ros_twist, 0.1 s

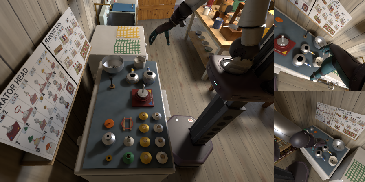R 417 -242 311, 0 0 -100, 100 0 0, 96, tips 15 -12 123, 21 106 124, 4 106 125, -13 107 122, -28 104 102. Base. Camera 566 579 801, -2 -64 -77, -100 -2 4

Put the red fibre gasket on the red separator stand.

twist: {linear: {x: 0.000, y: 0.000, z: 0.000}, angular: {x: 0.00, y: 0.00, z: 0.00}}
gripper: {position: 0.096}
thumb: {thumb_x: 0.000, thumb_y: 0.000, thumb_z: 0.000}
index: {index_x: 0.000, index_y: 0.000, index_z: 0.000}
middle: {middle_x: 0.000, middle_y: 0.000, middle_z: 0.000}
ring: {ring_x: 0.000, ring_y: 0.000, ring_z: 0.000}
little: {little_x: 0.000, little_y: 0.000, little_z: 0.000}
cmd_vel: {linear: {x: 0.080, y: -0.086}, angular: {z: 0.11}}
